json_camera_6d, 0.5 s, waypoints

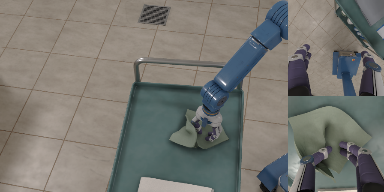R 220 135 1737, -4 60 80, 87 42 -27, 18, tips 0 -18 146, 12 17 146, -12 17 146. L 453 433 1468, 7 64 77, -52 -63 57, 126, tips 0 75 145, 12 -74 147, -12 -74 147. Camera 2261, -7 -64 -77
{"right": {"position": [0.220, 0.135, 1.737], "rotation": [0.499, -0.682, 0.535, 0.866, 0.418, -0.275], "gripper": 0.018, "thumb": [0.000, -0.018, 0.146], "index": [0.012, 0.017, 0.146], "middle": [-0.012, 0.017, 0.146]}, "left": {"position": [0.453, 0.433, 1.468], "rotation": [-0.848, 0.446, -0.287, -0.525, -0.630, 0.573], "gripper": 0.126, "thumb": [0.000, 0.075, 0.145], "index": [0.012, -0.074, 0.147], "middle": [-0.012, -0.074, 0.147]}}

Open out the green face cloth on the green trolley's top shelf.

{"right": {"position": [0.212, 0.134, 1.743], "rotation": [0.498, -0.686, 0.531, 0.867, 0.399, -0.297], "gripper": 0.041, "thumb": [0.000, -0.027, 0.146], "index": [0.012, 0.033, 0.147], "middle": [-0.012, 0.031, 0.147]}, "left": {"position": [0.452, 0.434, 1.469], "rotation": [-0.848, 0.445, -0.287, -0.524, -0.629, 0.574], "gripper": 0.126, "thumb": [0.000, 0.075, 0.145], "index": [0.012, -0.074, 0.147], "middle": [-0.012, -0.074, 0.147]}}
